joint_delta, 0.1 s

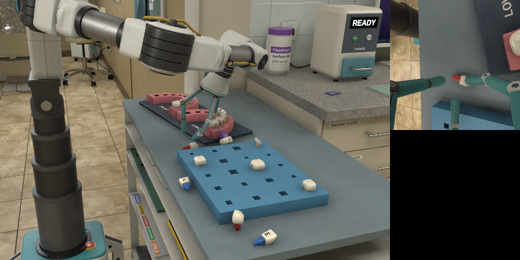R joints 79 55 -91 93 -80 94 -112, 418 -231 56, -39 9 -92, 79 -48 -39, 38, tips 0 -25 199, 22 13 199, -22 13 199. Torso joints 362. Base. Camera 66 -1328 527, 29 88 -37, 95 -31 2

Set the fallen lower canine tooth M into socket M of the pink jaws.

R485496509479521514348500t500500500i500501500m500500500 B500500500
